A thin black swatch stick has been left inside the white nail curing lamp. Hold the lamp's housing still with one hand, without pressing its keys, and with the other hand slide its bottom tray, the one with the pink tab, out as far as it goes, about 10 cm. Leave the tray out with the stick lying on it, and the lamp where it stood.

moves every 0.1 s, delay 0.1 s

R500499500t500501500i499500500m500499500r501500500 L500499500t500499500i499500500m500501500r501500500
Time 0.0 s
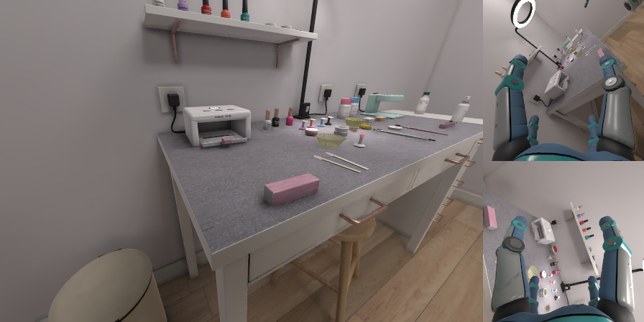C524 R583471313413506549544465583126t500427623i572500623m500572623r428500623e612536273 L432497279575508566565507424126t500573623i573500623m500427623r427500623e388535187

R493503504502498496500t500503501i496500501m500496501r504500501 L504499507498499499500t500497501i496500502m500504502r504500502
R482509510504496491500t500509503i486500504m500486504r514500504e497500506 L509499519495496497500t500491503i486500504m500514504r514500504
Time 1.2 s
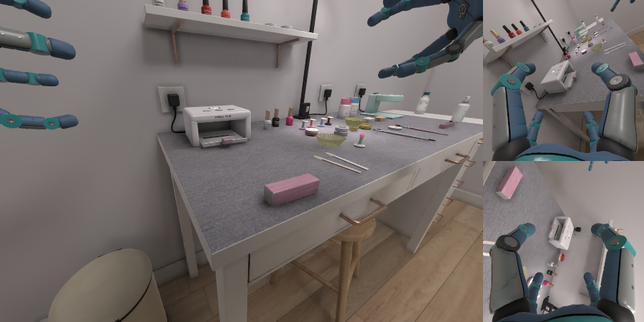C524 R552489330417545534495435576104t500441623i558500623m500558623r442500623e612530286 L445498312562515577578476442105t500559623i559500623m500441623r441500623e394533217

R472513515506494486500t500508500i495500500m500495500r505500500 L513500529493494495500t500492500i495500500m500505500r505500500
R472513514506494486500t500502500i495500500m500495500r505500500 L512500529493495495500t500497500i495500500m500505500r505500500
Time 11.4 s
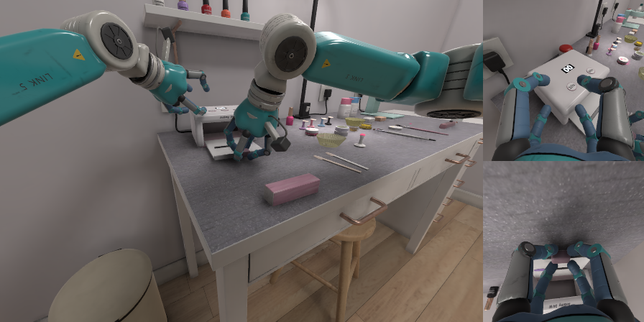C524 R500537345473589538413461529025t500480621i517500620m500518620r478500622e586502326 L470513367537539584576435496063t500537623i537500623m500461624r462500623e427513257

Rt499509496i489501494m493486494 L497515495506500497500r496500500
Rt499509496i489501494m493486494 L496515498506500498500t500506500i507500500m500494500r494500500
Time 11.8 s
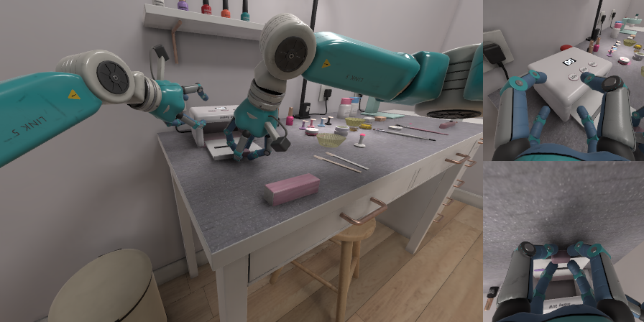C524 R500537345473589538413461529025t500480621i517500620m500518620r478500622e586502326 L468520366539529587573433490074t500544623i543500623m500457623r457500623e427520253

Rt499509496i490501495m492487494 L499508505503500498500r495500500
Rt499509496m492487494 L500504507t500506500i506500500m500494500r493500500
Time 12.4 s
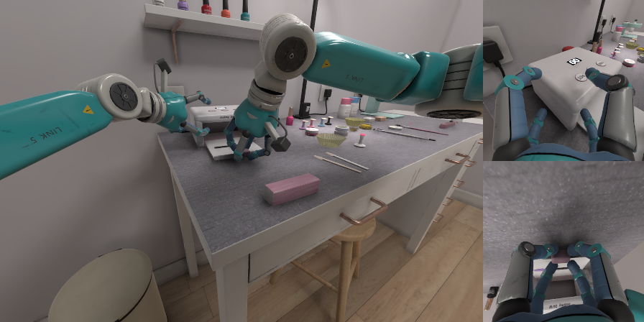C524 R500537345473589538413461529025t500480621i517500620m500518620r478500622e586502326 L468522372539526588572432489087t500550623i550500623m500450623r450500623e428516256

Rt499509496m492487494 L496498503
Rt499509496m492487494 L494498502
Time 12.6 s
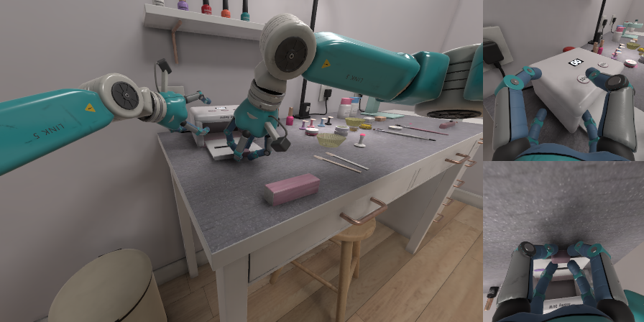C524 R500537345473589538413461529025t500480621i517500620m500518620r478500622e586502326 L467522373539526588572431489087t500551623i550500623m500450623r449500623e428515256

R501499498t499509496m492487494 L492498501
Rt499511495i487500493m492484493r531500477 L491499501
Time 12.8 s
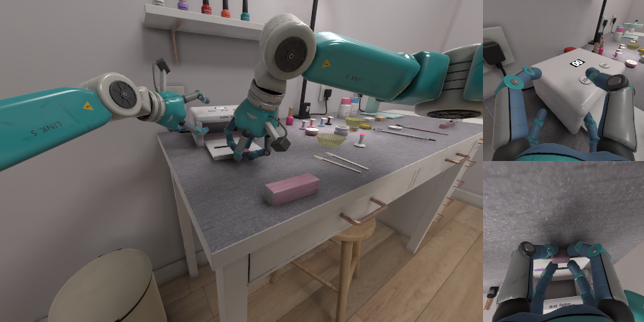C524 R500537345473588538413461529025t500480621i517500620m500518620r478500622e586502326 L466522373539526588572431489087t500551623i550500623m500450623r446500623e427514257

R502499498t499513494i484500491m492481491r532500476 L490500502
R502499498t499516492i481500489m493478488r533500474 L491500502501500501500r506500500
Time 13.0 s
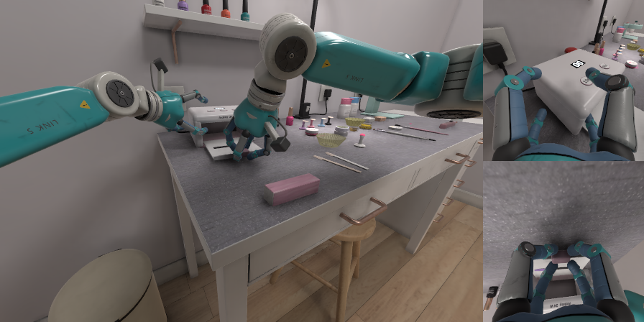C524 R500537344472588538413460529024t500480621i517500620m500518620r478500622e586502326 L465522374539526588571431489087t500551623i550500623m500450623r444500623e427513257

Rt499515492m492478488 Lr508500501
Rt499515492m492479488 Lr510500501
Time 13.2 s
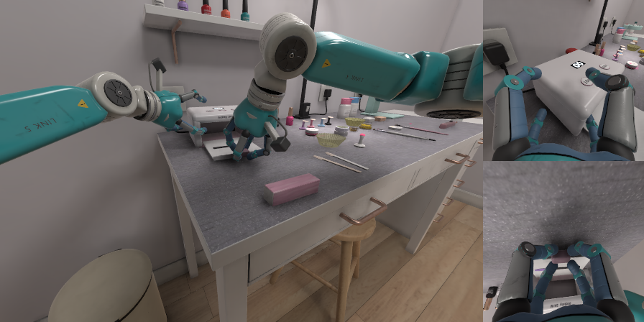C524 R500536344472588538413460529024t500480620i517500620m500517619r478500622e586502326 L464522374540525588571431488087t500551623i550500623m500450623r443500622e426513257

Rt499515492m492479489 Lr511500501
Rt499515492m492479488 Lr512500501
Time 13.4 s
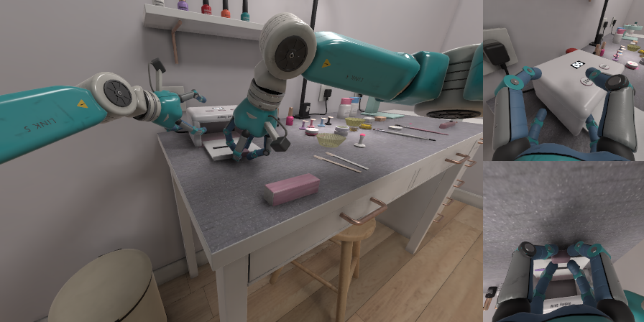C524 R500536344472588538413460529024t500480620i517500620m500517619r478500622e586502326 L464522374540525588571431488087t500551623i550500623m500450623r444500623e426513257

Rt499515492m492479488 L495500499r512500500
Rt499515492m492479488r534500473 L495500499500500502500r513500500
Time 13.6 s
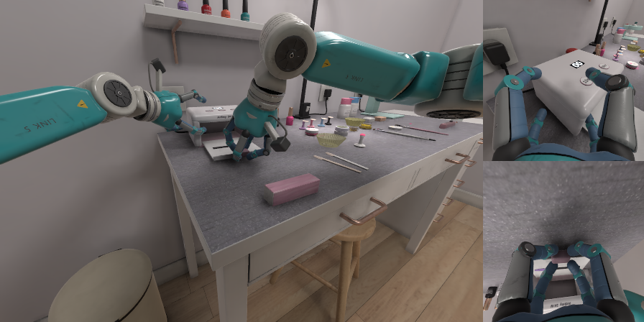C524 R500536344472588538413460529024t500481620i517500620m500517619r478500622e586502326 L464522374540525588571431488087t500551623i550500623m500450623r445500623e426513257

Rt499515492i482500489m492479489 L497499499502501506500r513500500
Rt499515492m492479489 L499497499505503512500r513500500
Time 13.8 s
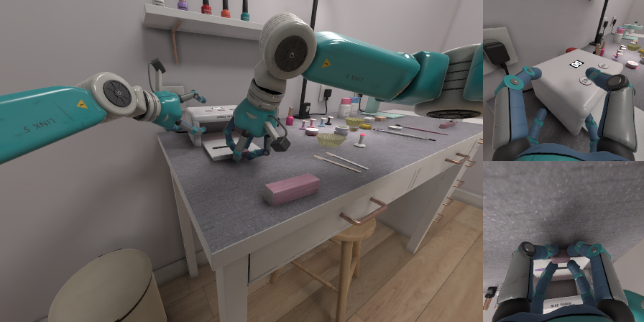C524 R500536344472588538413460528023t500480620i517500620m500517619r478500622e586502326 L465522374539526588573432487088t500551623i550500623m500450623r447500623e426513257

Rt499515492i482500490m491479489 L499496499506504516500r513500500
Rt499515493m491480490 L499496500507504517500
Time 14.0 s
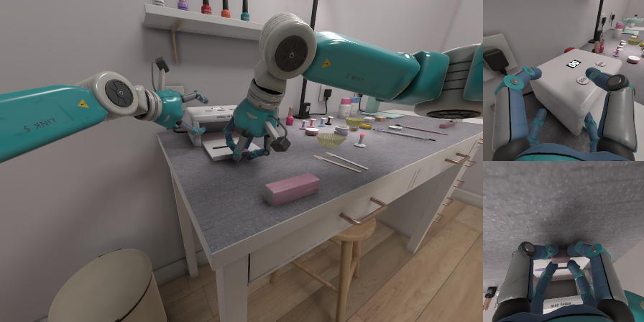C524 R500536344472588538413460528023t500480620i517500620m500517619r478500622e586502326 L466521374540526588579441482088t500551623i550500623m500450623r448500623e425512257

Rt499515493m491480490 L498497500507504516500r512500500
Rt499515492m491480489 L497497500506504515500
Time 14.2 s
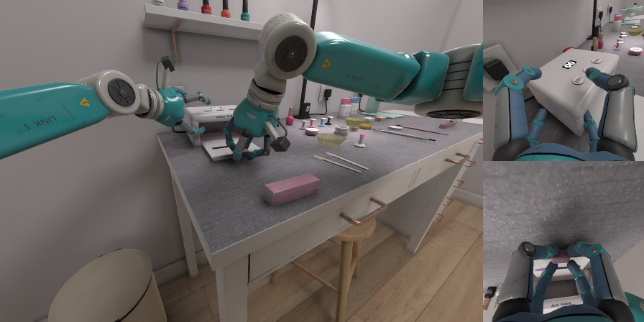C524 R500536344472588538413460528024t500480620i517500620m500517619r478500622e586502326 L467521374540526588584450477088t500551623i550500623m500450623r450500623e425511258

Rt499515492i483500490m491480489 L496498501505503512500
Rt499515492m491480489r534500472 L494498501504502508500
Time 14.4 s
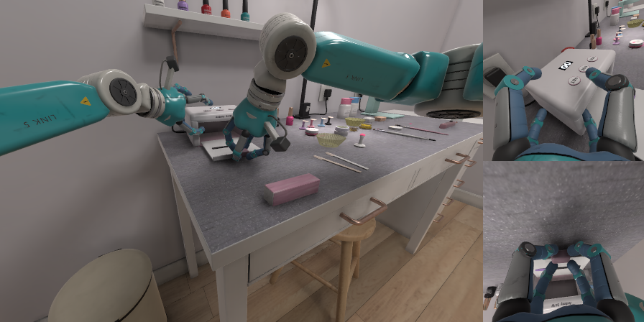C524 R499536344472588538413460528023t500481620i517500620m500517619r478500622e586502326 L467520374540526588586457473088t500551623i550500623m500450623r450500623e424510258

Rt498515492m491480489 L492499501
Rt498515492m491480489 L491500501501500504500
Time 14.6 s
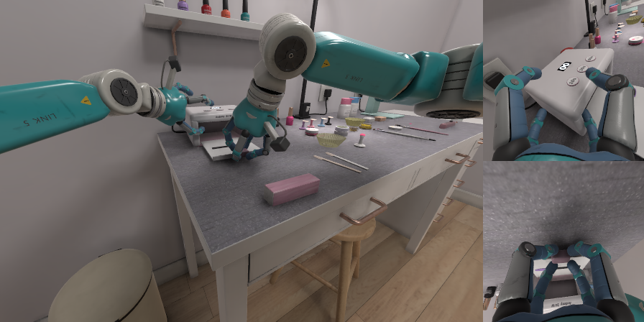C524 R499536345472588538413460528023t500481620i517500620m500517619r478500622e586502326 L468520374541525588587459472088t500551623i550500623m500450623r450500623e424510258

Rt498515492m491480489 Lr510500501
Rt498515493m491480490
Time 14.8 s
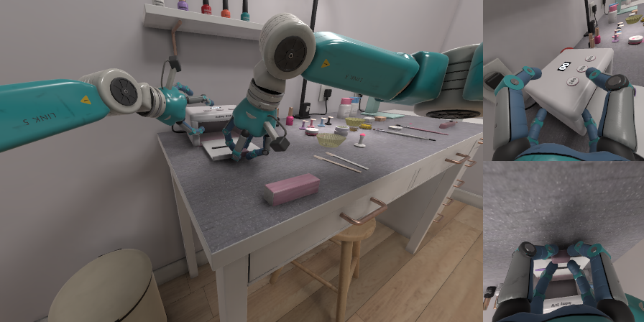C524 R499536345472588538413460528023t500481620i517500620m500517619r478500622e586502326 L468520374541526588587459472088t500551623i550500623m500450623r449500623e424509258

Rt498515493i483500491m491480490
R503500498t498515492m491480490 L493500500
R502499499t498515492m491480490 L495499500r510500500
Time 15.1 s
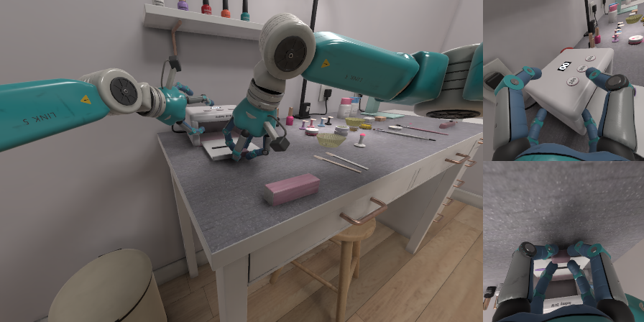C524 R499536345472588538413460528024t500481621i517500620m500517620r478500622e585502326 L467520374540526588587460472088t500551623i550500623m500450623r450500624e424510258

R501499500t498515492m491480490 L497499499
R500499500t498514493i485500492m491482491r533500475 L499499498
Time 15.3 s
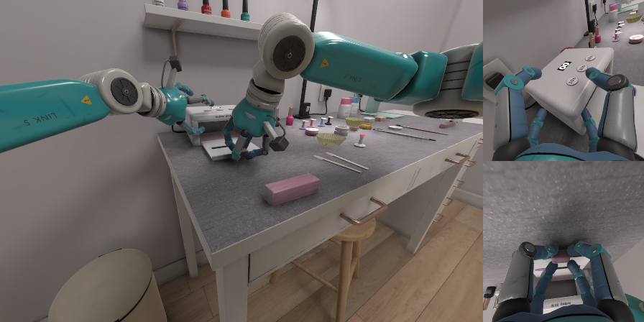C524 R499536345472588538413460528023t500480621i517500620m500517619r478500622e585502326 L468520374540526588587460472088t500551623i550500623m500450623r451500624e424510258

R500499500t499512494i487500493m492484493r530500478 L500498498
Rt499509496i489500495m494487495r526500484 L501498498r506500499
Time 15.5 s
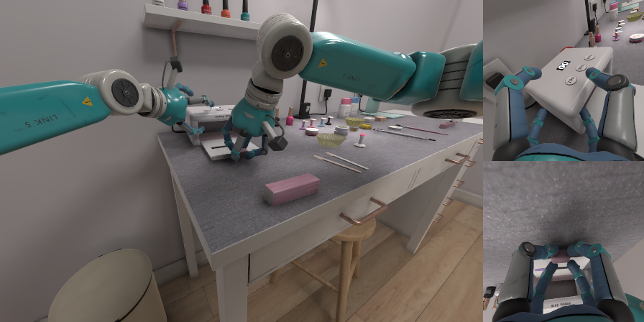C524 R499536345472589537413461529024t500480621i517500620m500517619r478500622e585502326 L468520373540526588588461472088t500551623i550500623m500450623r454500624e424510258

Rt500504498i495500498m497495498r512500494 Lr504500499
Rt500499500i501500500m500501500r499500500 L500498498r502500500
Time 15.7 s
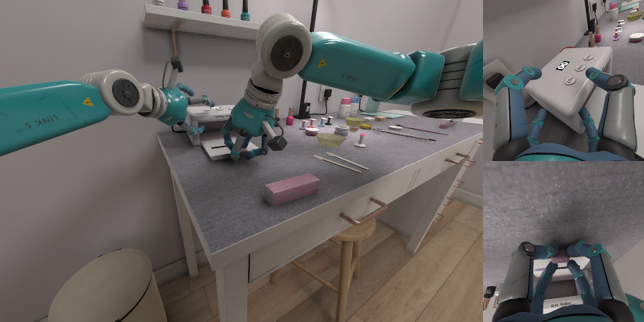C524 R499536345473589538413461529024t500480621i517500620m500517620r477500622e585502326 L468520373540526588588461472088t500551623i550500623m500450623r455500623e424510258

Rt500499500i502500500m500502500r498500500 L501498497r500500499
Ri501500500m500501500r501500500 L501498495r499500500
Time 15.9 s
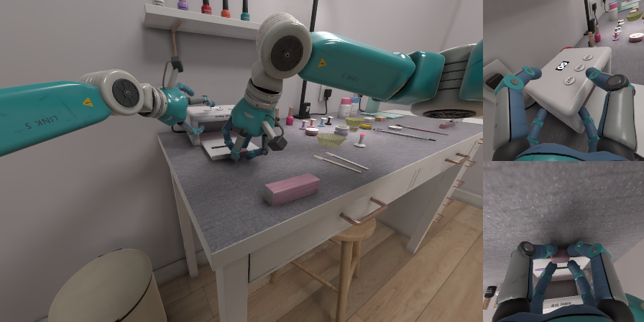C524 R499536345473588538413461529027t500478621i518500620m500518619r475500623e585502326 L468520373539526588588462472088t500551623i550500623m500450623r455500623e424511258

R502495497t500499500i501500500m500501500r500500499 L503498492r498500500
R503491496t500498500i502500500m500502500r500500499 L504498490r497500500
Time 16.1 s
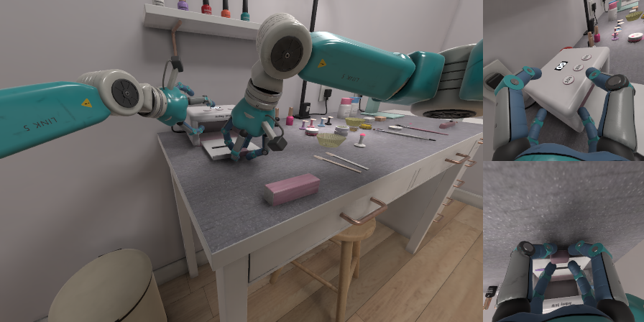C524 R499536345473589538413461529028t500478621i519500620m500519620r474500623e585502327 L469520372540526588588462472088t500551623i550500623m500450623r455500623e424512257

R503487495t500492501i509500501m500509502r495500499 L504497486r496500500
R503486495t500495502i508500502m500507503r497500501 L502494483r496500500
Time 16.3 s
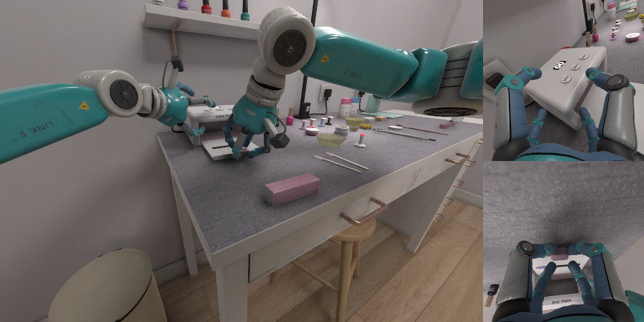C524 R500534344473588538413461529032t500476621i521500621m500521620r474500622e585500327 L470520369540526588588462472088t500551623i550500623m500450623r453500623e423515255

R503481495t500492502i511500502m500511503r493500501 L498491479500499500500
R504473495t500496501m500507502r496500501 L494488475r498500500
